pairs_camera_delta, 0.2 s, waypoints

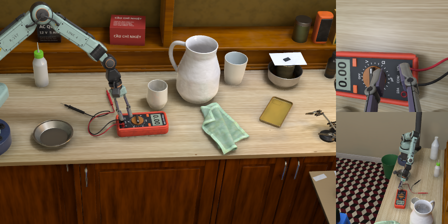R -150 7 1963, 25 88 41, -90 36 -23, 21. Camera 1368, 5 -76 -64

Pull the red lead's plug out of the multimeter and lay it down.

position x=-4 y=+5 z=-1 rotation rx=-15.1 ry=-15.0 rz=-16.8
